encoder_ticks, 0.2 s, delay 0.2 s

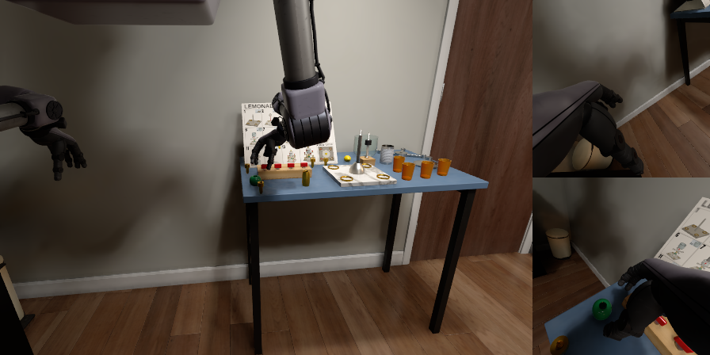R joints 8 12 92 46 -75 -25, 479 -230 78, -18 30 -94, 86 50 0, 72, tips 15 3 125, 24 90 126, 5 91 126, -11 40 66, -27 38 59. L joints -27 24 126 12 -60 16, 346 344 125, 0 0 -100, -100 0 0, 96, tips 15 12 123, 26 -105 124, 5 -106 125, -16 -106 122, -40 -102 103. Torso joints 617. Base. Camera -473 -143 361, 94 -10 -33, -11 -99 -1
2134,2188,3092,2574,1193,1766,72,15,3,125,24,90,126,5,91,126,-11,40,66,-27,38,59,1741,2317,3478,2180,1362,2226,96,15,12,123,26,-105,124,5,-106,125,-16,-106,122,-40,-102,103,617,0,0,2048

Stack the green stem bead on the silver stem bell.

2124,2173,3094,2558,1201,1763,70,15,5,125,24,88,126,5,88,126,-12,41,65,-27,38,59,1739,2320,3479,2181,1363,2228,96,15,12,123,26,-105,124,5,-106,125,-16,-106,122,-40,-102,103,617,0,0,2048
